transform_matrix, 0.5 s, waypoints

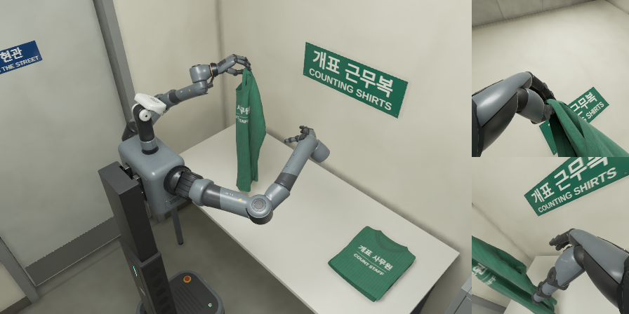R 629 -271 576, -13 91 -40, 99 11 -6, 96, tips 17 -13 122, 29 106 123, 6 107 125, -18 107 121. L 606 22 798, 75 -42 -51, -44 25 -86, 0, tips 16 -45 120, 25 -60 124, 6 -60 124, -13 -55 121. Base. Camera -460 -1176 1668, 48 59 -65, 75 -66 -4
right matrix: 0.012 0.992 -0.126 0.629 0.400 0.111 0.910 -0.271 0.917 -0.061 -0.395 0.576; gripper: 0.096; thumb: 0.017 -0.013 0.122; index: 0.029 0.106 0.123; middle: 0.006 0.107 0.125; ring: -0.018 0.107 0.121
left matrix: -0.492 -0.440 0.751 0.606 -0.871 0.249 -0.424 0.022 -0.001 -0.863 -0.505 0.798; gripper: 0.000; thumb: 0.016 -0.045 0.120; index: 0.025 -0.060 0.124; middle: 0.006 -0.060 0.124; ring: -0.013 -0.055 0.121
base: 0.000 0.000 0.000

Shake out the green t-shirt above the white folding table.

right matrix: -0.044 0.985 -0.170 0.625 0.327 0.174 0.929 -0.256 0.944 -0.015 -0.329 0.594; index: 0.029 0.106 0.124
left matrix: -0.492 -0.440 0.751 0.605 -0.870 0.249 -0.425 0.022 0.000 -0.863 -0.505 0.798; thumb: 0.020 -0.063 0.111; index: 0.024 -0.044 0.118; middle: 0.006 -0.053 0.121; ring: -0.013 -0.056 0.121
